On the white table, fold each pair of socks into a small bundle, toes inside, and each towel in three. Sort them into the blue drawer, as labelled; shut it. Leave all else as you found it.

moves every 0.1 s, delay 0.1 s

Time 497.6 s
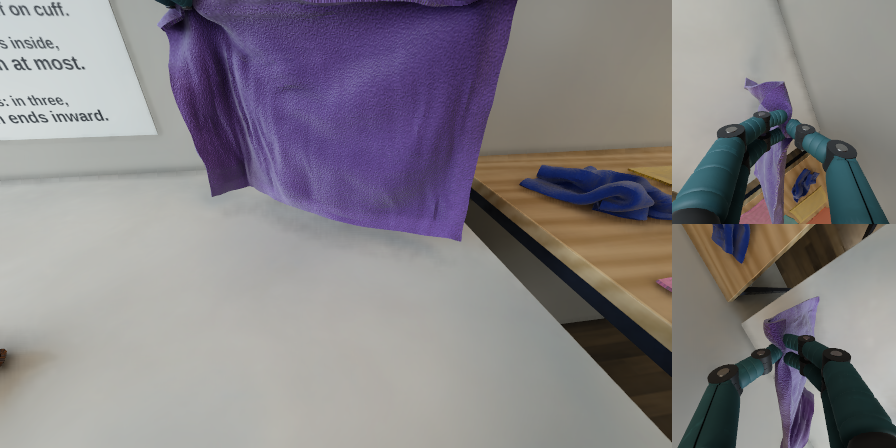C534 R531488320516591539467542415000t500490644i512505647m488507647e591443273 L460487347516591538533459585000t500510646i512495646m488495647e395437275 E507534

R505488498501502500500 L507489503501502500500e507493502
R503493499 L505493502
hold
hold
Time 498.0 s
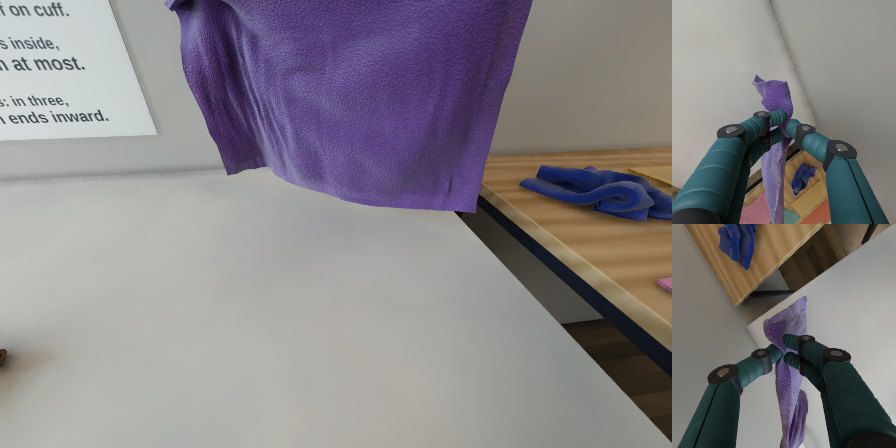C534 R533484319516591539466542416000t500490644i512505647m488507647e592441272 L463483348516591539535458584000t500510646i512495646m488495647e397435275 E507534

R500500500
hold
hold
hold
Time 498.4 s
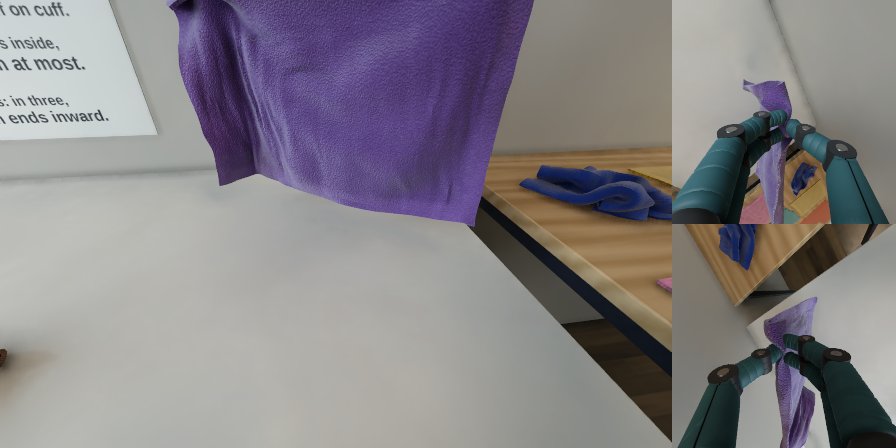C534 R533484319516591539466542416000t500490644i512505647m488507647e592441272 L463483348516591539535458584000t500510646i512495646m488495647e397435275 E507534

hold
hold
hold
hold
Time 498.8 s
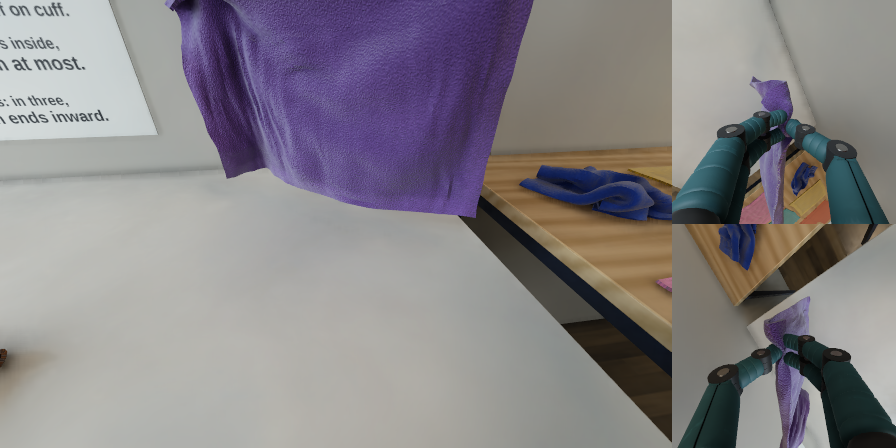C534 R533484319516591539466542416000t500490644i512505647m488507647e592441272 L463483348516591539535458584000t500510646i512495646m488495647e397435275 E507534

hold
hold
hold
hold
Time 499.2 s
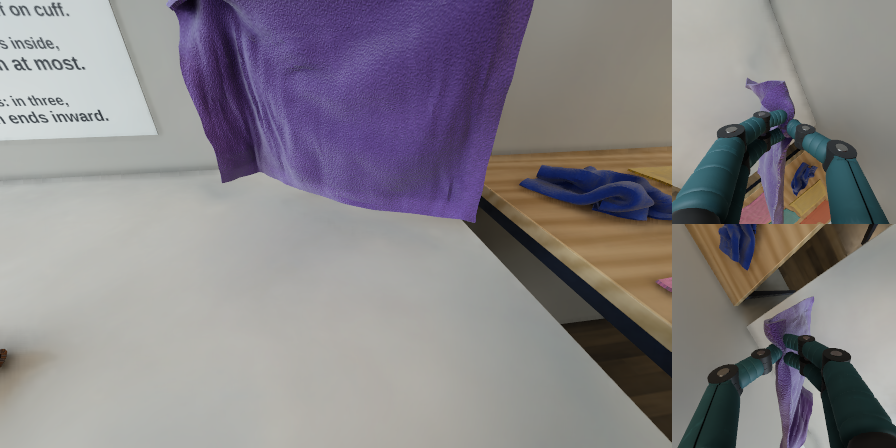C534 R533484319516591539466542416000t500490644i512505647m488507647e592441272 L462483348516591539535458584000t500510646i512495646m488495647e397435275 E507534

hold
hold
hold
hold
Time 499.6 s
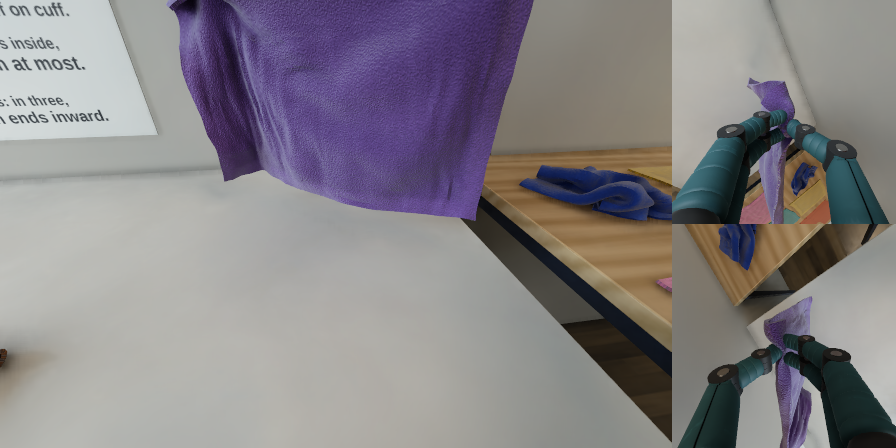C534 R533484319516591539466542416000t500490644i512505647m488507647e592441272 L462483348516591539535458584000t500510646i512495646m488495647e397435275 E507534

B492501505
B477502513
B462503521
B453503525
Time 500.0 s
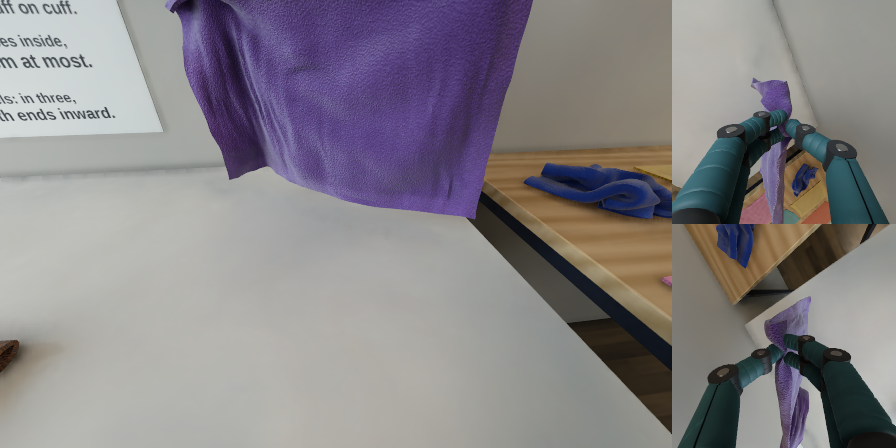C535 R533484319516591538466541416000t500490644i512505647m488507647e591441269 L463484348516591538535459584000t500510646i512495646m488495647e395435270 E507534

B452503525
B461503520
B477502512
hold
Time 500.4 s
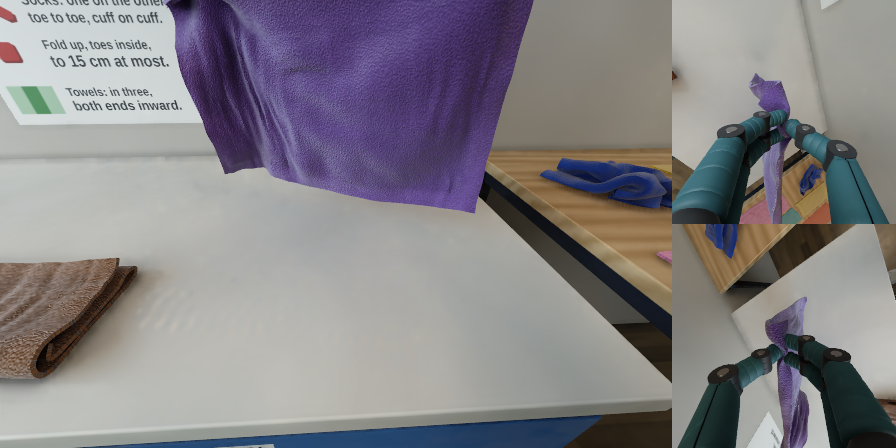C534 R533484319517590539466543416000t500490644i512505647m488506647e592442273 L462483348517590539535457583000t500510646i512496646m488495647e397436276 E507534

hold
hold
hold
hold
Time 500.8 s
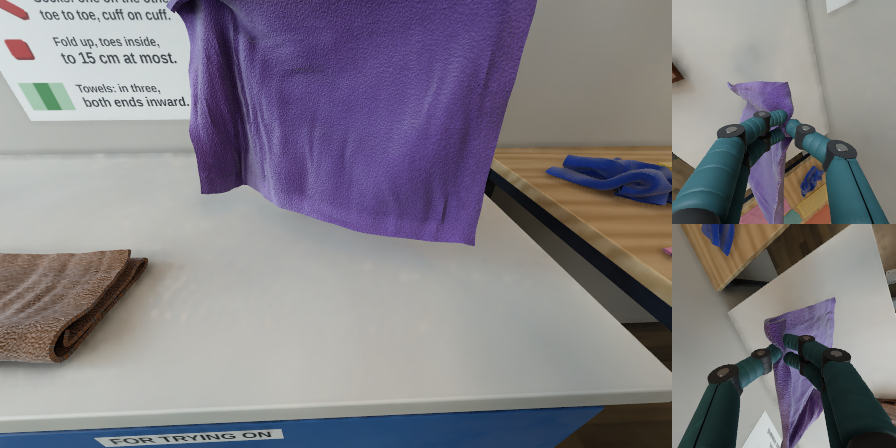C534 R533484319516591539466542416000t500490644i512505647m488506647e592441271 L463483348516591538535458584000t500510646i512496646m488495647e397435275 E507534

hold
hold
hold
hold
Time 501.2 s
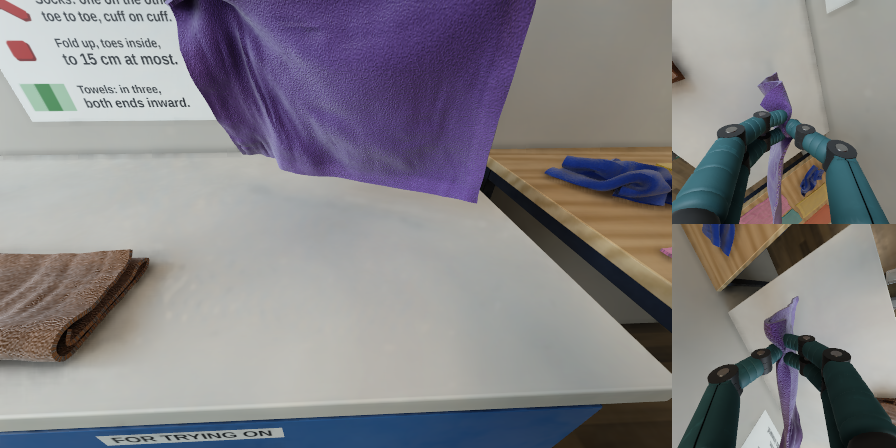C534 R533484319516591539466542416000t500490644i512505647m488506647e592441272 L462483348516591539535458584000t500510646i512496646m488495647e397435275 E507534

hold
hold
hold
hold
